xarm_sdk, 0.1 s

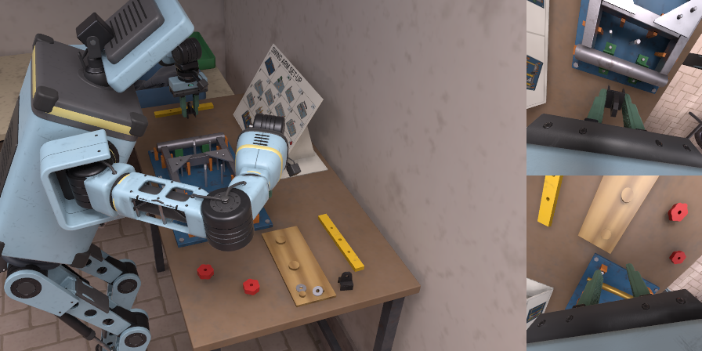R 467 -229 143, -4 1 -100, -71 -70 2, 42. L 383 261 143, -1 0 -100, -99 -11 1, 27. Base. Camera 96 -1270 1036, 27 76 -60, 95 -32 2
right.set_servo_cartesian([467.0, -228.6, 143.4, 178.9, 2.0, -45.4])
right.set_gripper_position(326)
left.set_servo_cartesian([383.4, 261.2, 143.5, 179.5, 0.3, -83.9])
left.set_gripper_position(212)
base.move(0.0, 0.0, 0.0)

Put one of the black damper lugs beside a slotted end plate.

right.set_servo_cartesian([497.8, -284.6, 144.4, 179.3, 0.9, -53.9])
left.set_servo_cartesian([409.3, 204.2, 143.5, 180.0, 0.3, -84.9])
left.set_gripper_position(0)
base.move(0.0, -0.1, 0.0)
